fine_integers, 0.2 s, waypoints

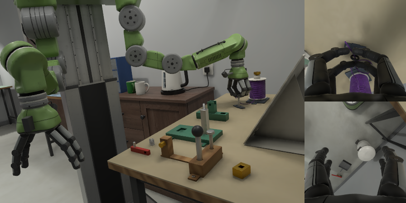R 461 -314 80, 0 0 -100, 57 82 0, 126, tips 18 -74 147, 18 74 147, -18 74 147, -18 -74 147. L 371 562 50, 0 0 -100, -98 20 0, 4, tips 18 0 130, 18 -20 131, -18 -6 131, -18 7 131. Base. Camera 1053 -365 322, -82 52 -22, 55 82 -12
46059,-31445,7961,9333,29981,23,12610,1842,-7384,14667,1842,7366,14673,-1842,7366,14673,-1842,-7366,14673,37148,56197,5008,-19812,24364,6,376,1826,-7,13048,1842,-1982,13061,-1842,-643,13105,-1842,748,13107,0,0,0

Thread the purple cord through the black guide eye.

46053,-31436,7967,9333,29984,13,12610,1842,-7381,14669,1842,7362,14675,-1842,7362,14675,-1842,-7362,14675,37147,56198,5002,-19813,24364,6,60,1828,23,13051,1842,-1483,13062,-1842,-497,13019,-1842,557,13018,-15,-2,-2
